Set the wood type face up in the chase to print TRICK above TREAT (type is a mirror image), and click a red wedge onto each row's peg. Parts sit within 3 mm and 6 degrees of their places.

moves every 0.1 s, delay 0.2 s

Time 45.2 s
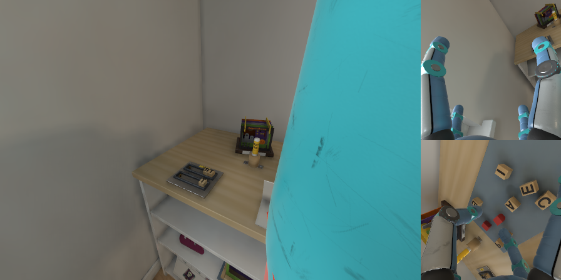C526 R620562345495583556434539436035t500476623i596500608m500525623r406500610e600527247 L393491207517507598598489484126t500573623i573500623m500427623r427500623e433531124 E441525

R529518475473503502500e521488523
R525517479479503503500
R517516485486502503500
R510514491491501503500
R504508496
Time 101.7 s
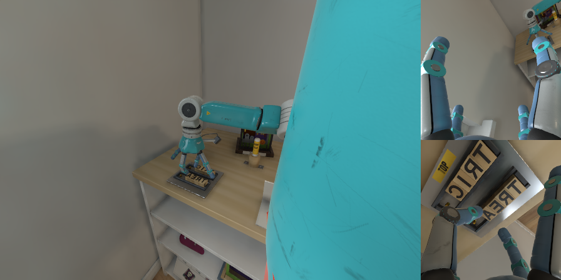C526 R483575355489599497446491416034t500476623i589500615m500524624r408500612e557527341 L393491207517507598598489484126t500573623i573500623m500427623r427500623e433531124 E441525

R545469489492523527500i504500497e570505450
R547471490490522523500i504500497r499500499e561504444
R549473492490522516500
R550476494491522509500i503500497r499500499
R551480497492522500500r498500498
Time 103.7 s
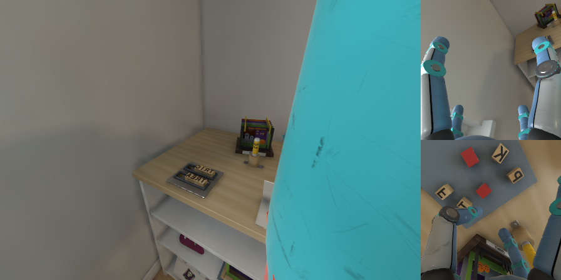C526 R582565374498600492404500527035t500476623i596500608m500525624r405500610e615506313 L393491207517507598598489484126t500573623i573500623m500427623r427500623e433531124 E441525

R516519512
R509515507
R504509503
hold
hold
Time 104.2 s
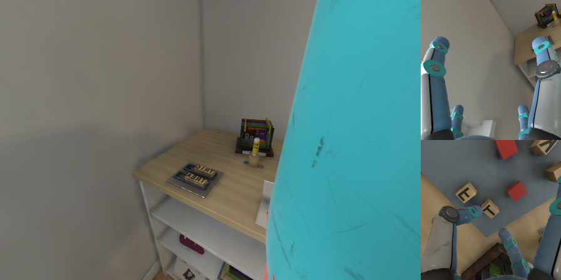C526 R592576382498600492404500526035t500476623i596500608m500525624r405500610e611509317 L393491207517507598598489484126t500573623i573500623m500427623r427500623e433531124 E441525

hold
hold
hold
R499499499
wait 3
R499506501
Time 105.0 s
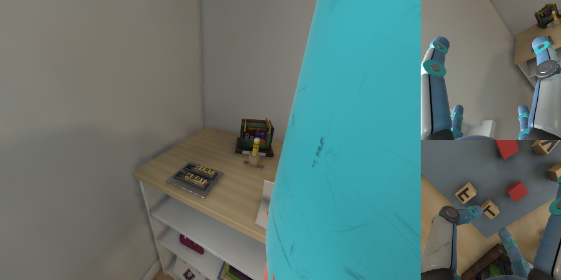C526 R591576382498600493404500527035t500476623i596500608m500525624r405500610e611509317 L393491207517507598598489484126t500573623i573500623m500427623r427500623e433531124 E441525

R498513501
R499517500
R500517500500500499500
R500515500
R500510500
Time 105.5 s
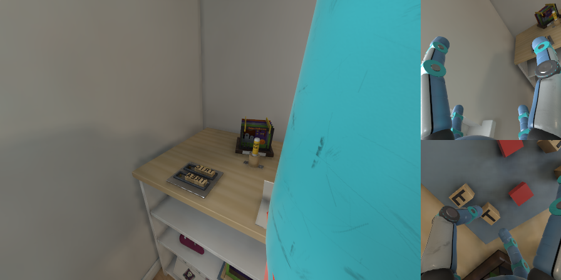C526 R591582382498600493404500527035t500476623i596500608m500525624r405500610e609511318 L393491207517507598598489484126t500573623i573500623m500427623r427500623e433531124 E441525

R500505500
hold
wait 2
Rt500505500m500494500
hold
Rt500505500m500494500
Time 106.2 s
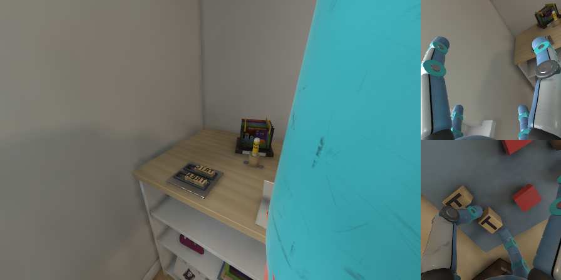C526 R591586382498600493404500527035t500476623i596500608m500525624r405500610e607513318 L393491207517507598598489484126t500573623i573500623m500427623r427500623e433531124 E441525

Rt500505500m500494500
Rt500505500m500494500
Rt500502499m500497498r499500499
Rt500503498i498500502m500494497r500500499
Ri496500503r501500501
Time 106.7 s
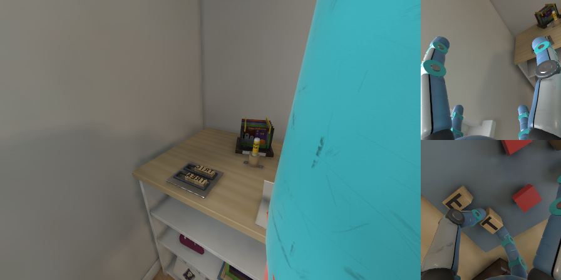C526 R591586382498600493404500527023t500482624i596500608m500518624r405500610e607513318 L393491207517507598598489484126t500573623i573500623m500427623r427500623e433531124 E441525

R500492500i495500504m500495498r501500501
R499479500i495500504r501500500
R493468496
R484463488i497500502r501500500
R475463481i498500502r503500502e511491489
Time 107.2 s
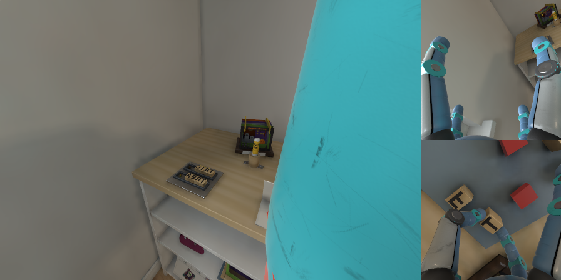C526 R591582382499600493404500527022t500482623i592500612m500518624r408500612e609512318 L393491207517507598598489484126t500573623i573500623m500427623r427500623e433531124 E441525

R469464476
R465467474
R462469473i500500499
R459472473i502500498r501500501
R457475475500499501500i501500499
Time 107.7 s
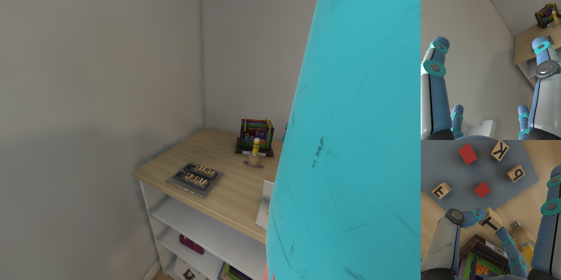C526 R577564372499600493404501527022t500482623i589500614m500518624r411500614e614506314 L393491207517507598598489484126t500573623i573500623m500427623r427500623e433531124 E441525

R454479477504493506500i499500501
R453483479509486513500
R451488481512481520500
R450492484513479524500
R449496487512478526500
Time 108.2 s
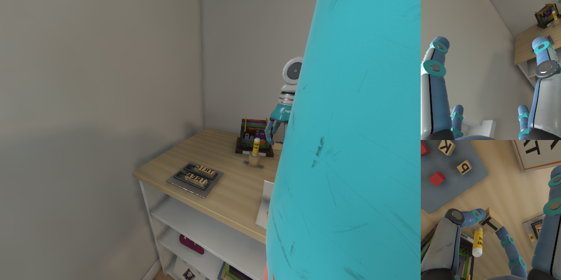C526 R553551358490600499402491516022t500482623i589500614m500518624r412500615e614508313 L393491207517507598598489484126t500573623i573500623m500427623r427500623e433531124 E441525

R447500491509478524500
R446505494507479520500
R446508497506479513500
R447512500506479505500
R448515503507480497500
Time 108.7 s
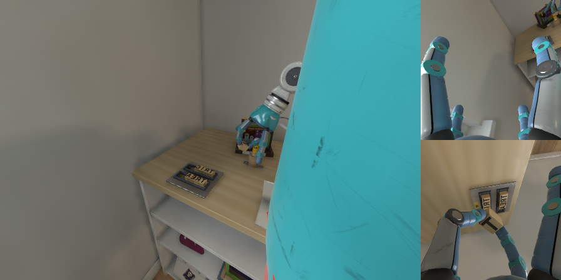C526 R524550352448586505417451473022t500482623i588500615m500518624r412500615e608521308 L393491207517507598598489484126t500573623i573500623m500427623r427500623e433531124 E441525

R448519506508480489500
R450522509508480481500
R452524512508480476500
R454525513507479472500
R459524512505480473500
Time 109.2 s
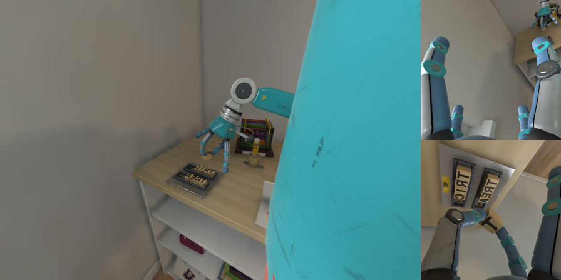C526 R496560353458590496430464438022t500482623i588500615m500518624r412500615e585525331 L393491207516507598598489484126t500573623i573500623m500427623r427500623e433531124 E441525

R464521510503483477500
R473519507501486483500
R484516504500489489500
R493512502500493495500
R498505500
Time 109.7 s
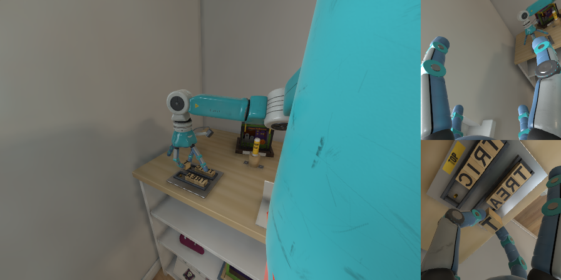C526 R476574358502600497448498415022t500482623i588500615m500518624r412500615e546522346 L393491207516507598598489484126t500573623i573500623m500427623r427500623e433531124 E441525

hold
R500498499500500500500
hold
hold
R501503500
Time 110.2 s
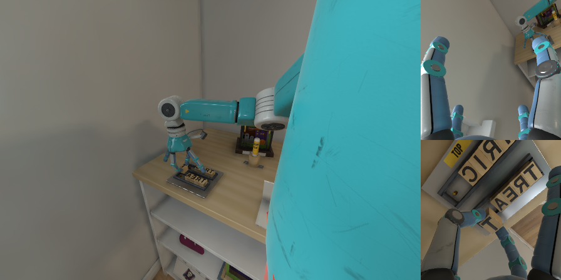C526 R474578359507600497454500411022t500482623i588500615m500518624r412500615e541522346 L393491207517507598598489484126t500573623i573500623m500427623r427500623e433531124 E441525

R501508500500500499500
R501512499
R500512499
R501511500
R501509500
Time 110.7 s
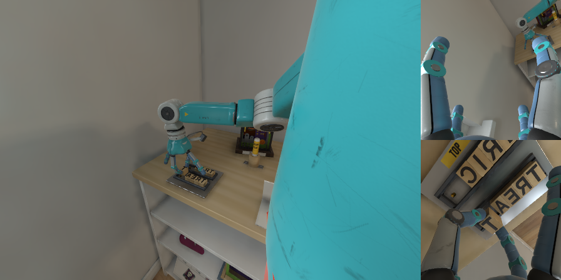C526 R474581359508600497454501411022t500482623i588500615m500518624r412500615e540523345 L393491207517507598598489484126t500573623i573500623m500427623r427500623e433531124 E441525

R501506499
R502503499
R502501499
R502500499
R502499499
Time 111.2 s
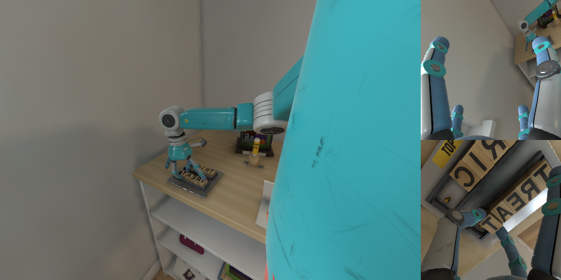C526 R474586359508600497454501411022t500482623i588500615m500518624r412500615e540524344 L393491207517507598598489484126t500573623i573500623m500427623r427500623e433531124 E441525

hold
hold
Rt500502499m500496499
Rt500501500m500499500
Rt500499500m500501500
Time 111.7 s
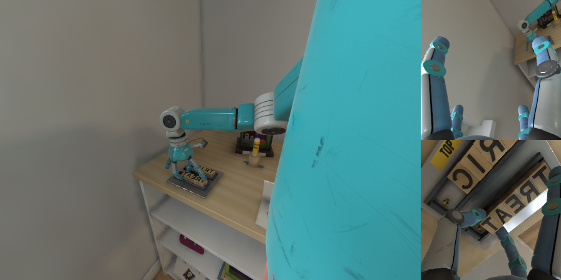C526 R475586358508600497454501411022t500482623i588500615m500518624r412500615e541524344 L393491207517507598598489484126t500573623i573500623m500427623r427500623e433531124 E441525

R500496499t500498500m500502500
R501485499t500496500m500503500
R504473499500499503500t500496500m500505500
R514465499501498511500t500496500i504500497m500505500r496500497e535494505
R526463498502497519500i506500495m500504499r494500496e560494501
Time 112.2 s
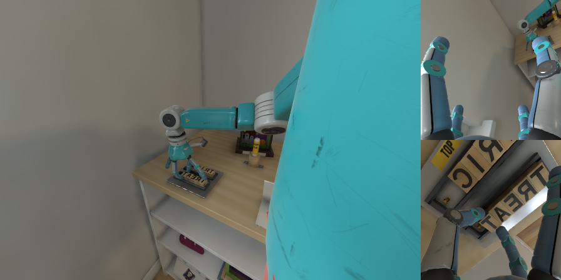C526 R475584358508600497454501411027t500479623i588500615m500520624r412500615e541524344 L393491207517507598598489484126t500573623i573500623m500427623r427500623e433531124 E441525

R535464497502497525500i507500495r494500495e577486496
R538467496502496528500i505500496r495500496e584481488
R538471495503496529500i503500497e582484474
R537475495503496529500e573500456
R540477496504497528500i501500499e563513439
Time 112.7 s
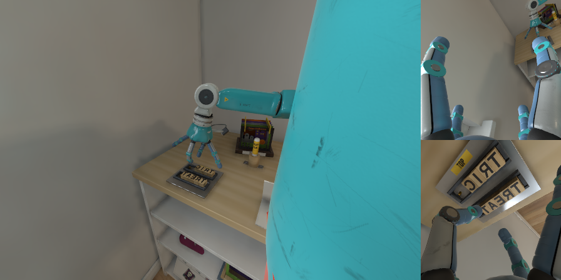C526 R488565357472596499460488409036t500475623i595500610m500525623r406500610e573517344 L393491207517507598598489484126t500573623i573500623m500427623r427500623e433531124 E441525

R547480495506497528500e558513428
R552481495509498526500
R555485495512500521500
R556490496514502514500
R557495495515503506500
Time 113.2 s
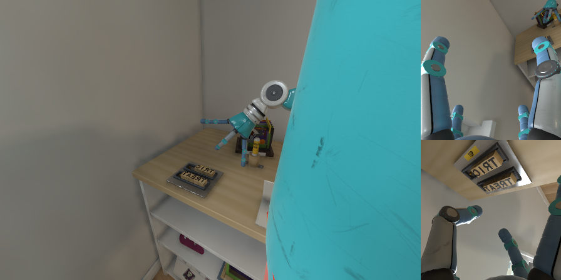C526 R510552355429570505474480405036t500475623i596500608m500525623r404500609e607518313 L393491207517507598598489484126t500573623i573500623m500427623r427500623e433531124 E441525

R557498495515503499500
R556502494514504490500e509491449
R554506494512504483500e499501454
R552511495508503476500e493508465
R551516495503502472500e492509479
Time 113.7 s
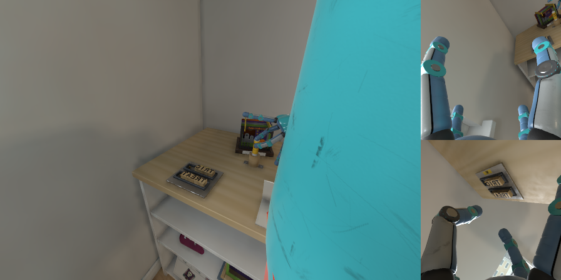C526 R540549354426562526471505404036t500475623i596500608m500525623r404500609e620513280 L393491207517507598598489484126t500573623i573500623m500427623r427500623e432531124 E441525

R549521496497500470500e493510495
R547525497491499469500e493513509
R544528498486498472500e497507521
R540529499483497476500e505495528
R535528499484496482500e507490528
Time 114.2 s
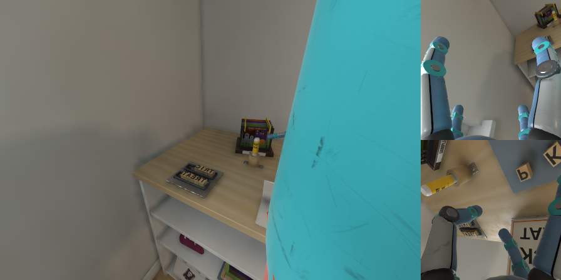C526 R568559352465589529478522405036t500475623i596500608m500525623r404500609e616518271 L393491207517507598598489484126t500573623i573500623m500427623r427500623e433531124 E441525

R529525499486496488500e505493522
R519520498490497494500
R510516499494498497500
R504509500
hold
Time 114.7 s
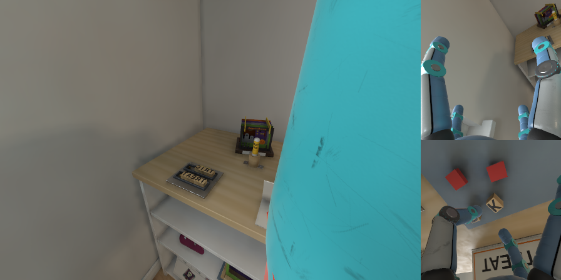C526 R586574350491600503488502401036t500475623i596500608m500525623r404500609e618516283 L393491207517507598598489484126t500573623i573500623m500427623r427500623e433531124 E441525

hold
R499500499
R498505500
R497511500
R498515500
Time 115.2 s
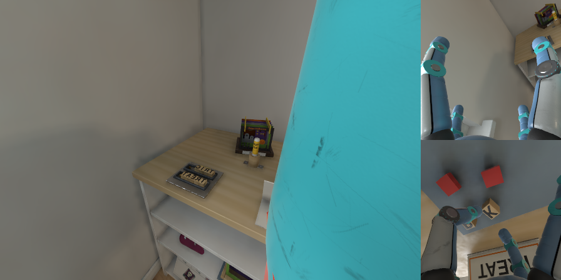C526 R587577350492600501489500401036t500475623i596500608m500525623r404500609e618516284 L393491207517507598598489484126t500573623i573500623m500427623r427500623e433531124 E441525

R499516499
R499513499
R499509500
R500504500
hold
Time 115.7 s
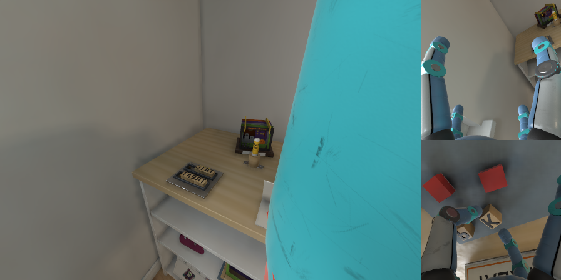C526 R586584350492600501489500401036t500475623i596500608m500525623r404500609e615520284 L393491207517507598598489484126t500573623i573500623m500427623r427500623e433531124 E441525

hold
Rt500506500m500495500
hold
Rt500506499
Rt500506500m500495500
Rt500505500m500495500
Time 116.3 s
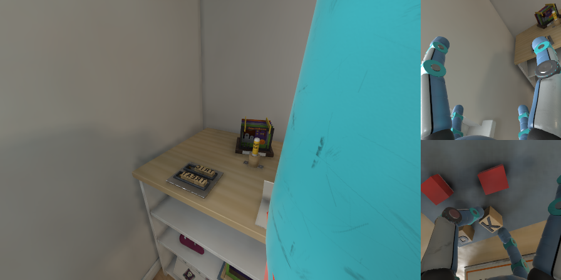C526 R586586350492600501489500401029t500480624i596500608m500522623r404500609e615520284 L393491207517507598598489484126t500573623i573500623m500427623r427500623e433531124 E441525

Rt500501500m500499500
Rt500502498i498500502m500495498r501500501
Ri496500504r502500502
R500492500500499500500t500505498i495500504m500494498r503500503
R499479500501498500500i497500502
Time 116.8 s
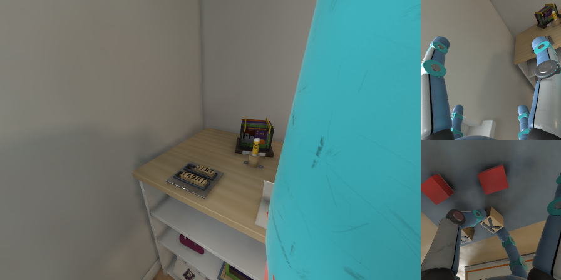C526 R586585350492600501489500401023t500483623i596500609m500519623r404500609e615520284 L393491207517507598598489484126t500573623i573500623m500427623r427500623e433531124 E441525

R499465499505492501500i498500501r502500502
R499456499511482504500i497500502e509487480
R495453500518475506500e497504467
R487454501524472508500e484520461
R478460503526472509500e483519466
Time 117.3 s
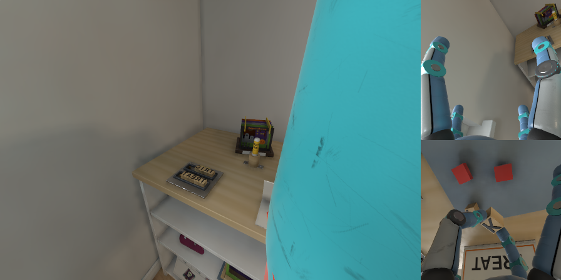C526 R585570350488599511507512401022t500484623i590500613m500520624r407500612e619515280 L393491207517507598598489484126t500573623i573500623m500427623r427500623e433531124 E441525

R468468506526472511500
R460476509526472513500
R455483510525472514500
R451489511522472514500
R448494512520472512500
